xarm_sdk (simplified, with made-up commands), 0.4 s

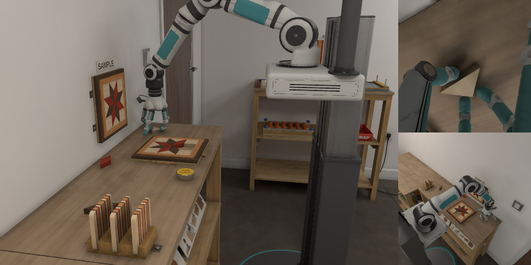R 638 -154 20, 0 0 -100, -98 -19 0, 37, tips 0 -27 147, 112 -36 130, 16 21 147, -15 21 147, -109 -35 133. Base. Camera 185 1283 465, 17 -94 -30, -98 -18 0
arm.set_servo_cartesian([638.3, -154.1, 19.6, 179.9, -0.2, -79.3])
arm.set_gripper_position(199)
arm.move_thumb(0.0, -26.5, 146.7)
arm.move_index(111.9, -36.2, 130.2)
arm.move_middle(15.8, 21.4, 147.1)
arm.move_ring(-15.4, 21.5, 146.5)
arm.move_little(-108.7, -35.2, 133.0)
base.move(0.0, 0.0, 0.0)

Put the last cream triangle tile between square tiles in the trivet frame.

arm.set_servo_cartesian([638.3, -154.0, 19.1, 179.9, -0.2, -79.3])
arm.set_gripper_position(177)
arm.move_thumb(0.0, -23.5, 146.7)
arm.move_index(112.4, -36.4, 128.7)
arm.move_middle(12.8, 18.4, 147.1)
arm.move_ring(-13.4, 18.4, 146.5)
arm.move_little(-112.5, -36.4, 129.2)
